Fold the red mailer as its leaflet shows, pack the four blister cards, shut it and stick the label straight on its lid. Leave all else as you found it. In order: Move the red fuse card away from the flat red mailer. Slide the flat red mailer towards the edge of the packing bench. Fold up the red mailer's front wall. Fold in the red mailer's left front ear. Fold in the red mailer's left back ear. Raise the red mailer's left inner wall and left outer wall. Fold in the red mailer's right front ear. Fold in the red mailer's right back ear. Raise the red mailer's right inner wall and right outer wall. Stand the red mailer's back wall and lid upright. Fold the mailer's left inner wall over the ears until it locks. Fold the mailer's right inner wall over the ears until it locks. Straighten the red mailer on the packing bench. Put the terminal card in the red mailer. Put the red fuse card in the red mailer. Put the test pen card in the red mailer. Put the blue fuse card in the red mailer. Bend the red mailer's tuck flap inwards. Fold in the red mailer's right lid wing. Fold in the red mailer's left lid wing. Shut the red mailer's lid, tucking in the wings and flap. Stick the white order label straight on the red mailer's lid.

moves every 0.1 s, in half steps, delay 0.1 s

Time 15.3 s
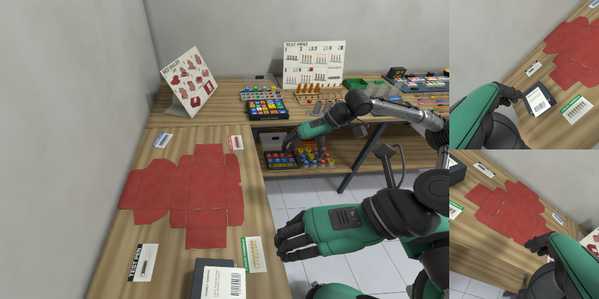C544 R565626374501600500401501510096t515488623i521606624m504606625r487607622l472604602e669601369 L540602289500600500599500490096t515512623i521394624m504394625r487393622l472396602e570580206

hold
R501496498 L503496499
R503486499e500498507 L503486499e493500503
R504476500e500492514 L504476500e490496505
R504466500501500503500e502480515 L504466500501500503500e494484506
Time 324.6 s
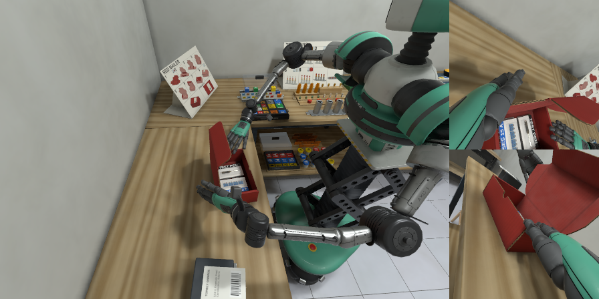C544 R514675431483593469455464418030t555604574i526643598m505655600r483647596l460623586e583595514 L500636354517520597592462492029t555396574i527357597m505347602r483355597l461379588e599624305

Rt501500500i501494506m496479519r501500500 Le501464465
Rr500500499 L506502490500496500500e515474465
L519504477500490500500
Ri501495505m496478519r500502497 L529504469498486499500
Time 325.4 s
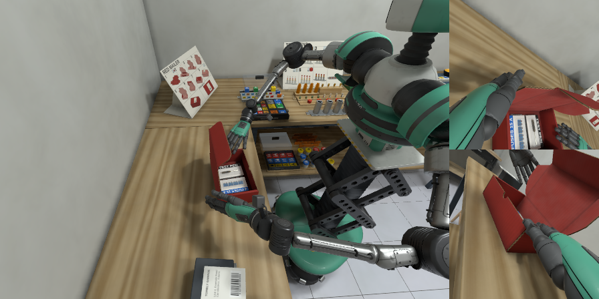C544 R514675430483593469455464418030t557604574i526643598m504654601r483643600l460623586e583595514 L509637349501521598593463507029t555396574i527357597m505347602r483355597l461379588e615617290

Rt499500500i502495505m497478519r500503494 L528510534499476509500
Ri502496504r500503494 L527510536499472509500
Rr500504492 L523512538499470509500
Rr500505491 L518510535500474507500
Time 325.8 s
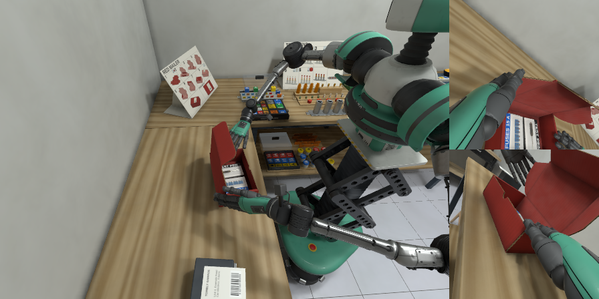C544 R514674430483593468455464418030t556604574i527643597m504652603r482645598l460623586e583595514 L514639356479521595592470527029t557396573i527357597m505347602r483355597l461379588e624613285

Ri502496504r500505491 L510504532502482504500e506492494
Rm497480517r500501499 L502502532503486502500e512530515
Ri502496503m497481516r500498503 L498504527502486501500t498501502e520558532
Ri502496503r500498504 L497508524501484498500t497501503e525570544
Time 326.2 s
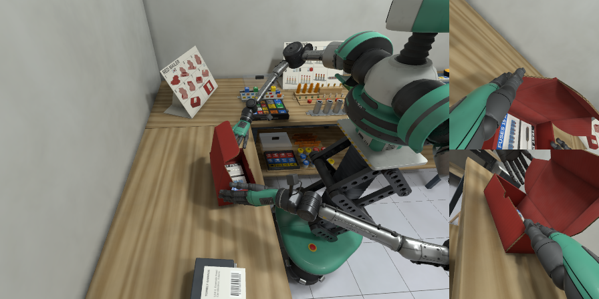C544 R513674431482593468455464418029t556604574i527643598m503652604r482648593l460623586e583595514 L516638361466518592588473538029t558396573i527357597m505347602r483355597l461379588e628617287

Ri502496502m498482515r500498504 L497508531503478499500t496500503
Ri502497502r500498504 L495508542503470499500t497501503
Ri502498500m498483515r500499502 L489508545504464498500t496500503
Ri501498500m499482516r501497503 L481506545504464498500t495500503
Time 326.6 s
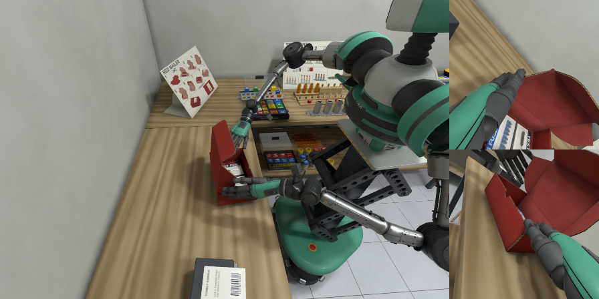C544 R514675431482593469455464418029t556604574i528641599m503653602r481648594l460623586e583595514 L515638368448516584579472555030t557397574i527357597m505347602r483354597l461379588e636639308

Ri500498500r501498502 L479506546503464495500
Ri499499500r501497504 L479504546503466495500e503546639
Ri498503498m499481517r501496505 L482504533502476497500t496499501e495524591
Ri498502500 L488506519502488497500l499498497e495508539
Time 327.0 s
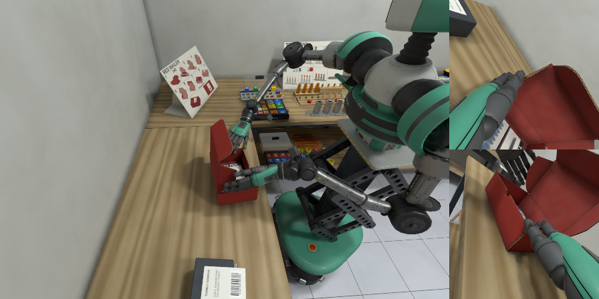C544 R514675431482593469455464418029t556604574i528640598m503654601r481648594l460623586e583595514 L511638375430514570564471571030t554396576i527357597m505347602r483354597l461378587e638650334

Rr502494507 Lt498499500e495502511
Ri500500501m499481518 Lt499499500l498499498
Ri500501499m500481518r502494507
Ri500502499r502493507 Ll499498497
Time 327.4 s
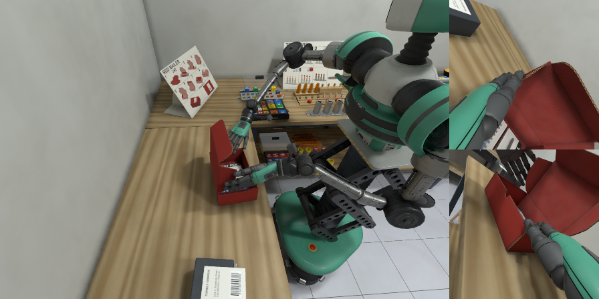C544 R514675431482593469455464418030t556604574i527642598m504654601r481647595l460623586e583595514 L511638376429514568563470572029t554396575i527357597m505347602r483354597l460379587e637650336

Rm499481518r502493507 Lt501500500l500498498
Rm499482517r503494507 L497502493501506498500l500498497
Ri499498502r503494506 L499502476498520499500l500499498
Ri499497503r503495506 L501500461497530498500t498500500l499499498
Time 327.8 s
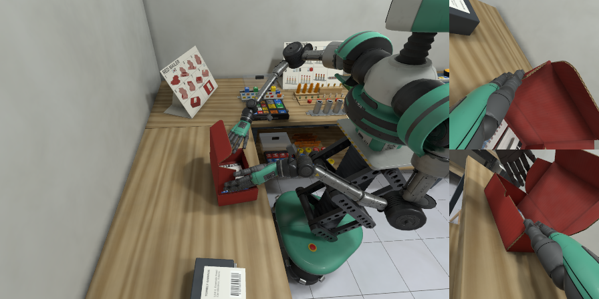C544 R514675431482593469455464418031t556604574i527645596m505655601r481644598l460623586e583595514 L511638374433515573567469568029t555396574i527357597m505347602r483354597l461379587e636649328

Rr503496505 L501498453498532496500t501500500l499497497
Ri499500500 L500496455498532496500t500501500
Ri499500500r504496504 L497496456498534496500
Rm498481517 L494496456498532496500t501501500
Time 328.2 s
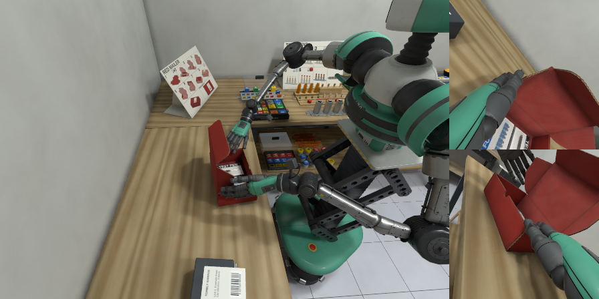C544 R514675431482593469455464418031t556604574i527644596m505655601r482644599l460623586e583595514 L513638365454518587581469550029t554396574i527357597m505347602r483354597l460376584e631633300

Rr504497503 L490496456499526494500l500501500
L490498463499524494500t500499500l500501501
R506522506i499499501m497479518 L490496463499518497500e467406447
R502506504 L491498473t500499500e484444473
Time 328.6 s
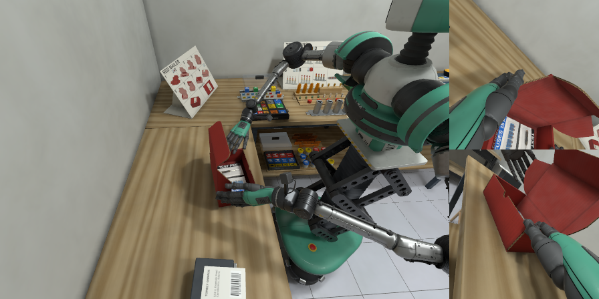C544 R514675431482593469455464418030t556604574i527644596m506654601r482644598l460623586e583595514 L512637357470520593588467535029t555396574i527357597m505347602r483354597l460377585e623611284

R502490501m496479518
R501478498m496480516 Lt501501500
R501474510m496485512r504500500 L498500503t499500500
R504474550501502494500i501500500m496490507r504501499 L492498502t500500501
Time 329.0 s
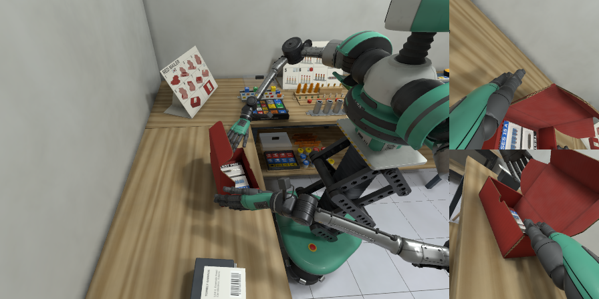C544 R514670431485595471454468417022t556604574i526643597m503638615r485640602l460623586e581588514 L511637356470520594588467535030t557397574i527357597m505347602r483354597l460377585e623609283

R505476579496506491500m498499501r499504496 L486498503498498499500t498499500
R502476569489512484500m499503498r497504495 L485498505
R496474547484516481500m501512492 L486498503498498499500
R494476529482520477500m503514488r498501498 L484500499498498499500
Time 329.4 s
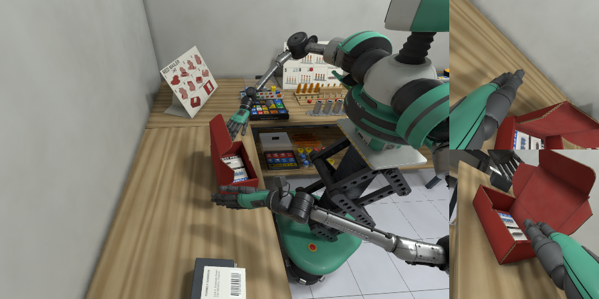C544 R514664445492593465444467424023t556604574i527643597m501640614r483644598l460623586e589585520 L508637356470521593587467536029t555396574i527357597m505347602r483354597l460377585e620611284

R491478518480520476500m503512488r499501499 L484500499
R491480511482520477500m502506493 L483498501500498500500
R492480509482520477500m501504496 L485498502498496499500
R490480508480520478500m500502498 L485498502
